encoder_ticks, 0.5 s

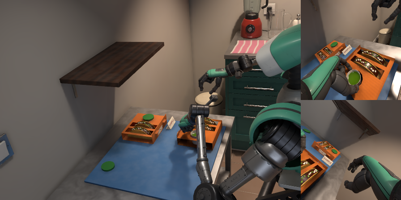R joints 78 93 -68 136 51 -37 46, 497 -242 163, 41 13 -90, 86 27 43, 32, tips 15 23 125, 24 71 125, 7 70 125, -10 41 66, -22 39 59. L joints 45 26 -42 123 38 -85 46, 455 -14 68, -10 -29 -95, -94 33 0, 34, tips 15 -12 125, 16 -77 126, 6 -44 64, -10 -42 57, -22 -41 52. Torso joints 213. Base. Camera -59 988 827, 53 -72 -46, -83 -54 -12
2936,3104,1275,3595,2633,1630,2574,32,15,23,125,24,71,125,7,70,125,-10,41,66,-22,39,59,2556,2345,1574,3443,2480,1078,2570,34,15,-12,125,16,-77,126,6,-44,64,-10,-42,57,-22,-41,52,213,0,0,2048

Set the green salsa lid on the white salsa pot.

2936,3104,1275,3595,2632,1629,2575,32,15,24,125,24,71,125,7,70,125,-10,41,65,-21,38,59,2625,2388,1631,3387,2572,1067,2435,67,15,12,123,15,-100,125,6,-43,72,-10,-41,61,-21,-38,57,213,0,0,2048
